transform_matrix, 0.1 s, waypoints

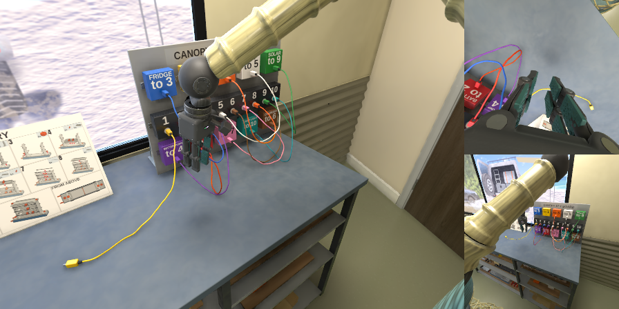R 716 -122 1063, 17 4 -98, -27 96 -1, 26. Camera 230 162 1439, 64 -54 -55, -66 -75 -3
matrix: -0.948 -0.269 0.172 0.716 -0.266 0.963 0.039 -0.122 -0.177 -0.009 -0.984 1.063; gripper: 0.026

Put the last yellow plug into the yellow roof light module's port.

matrix: -0.808 -0.572 0.141 0.710 -0.564 0.820 0.097 0.040 -0.171 -0.001 -0.985 1.012
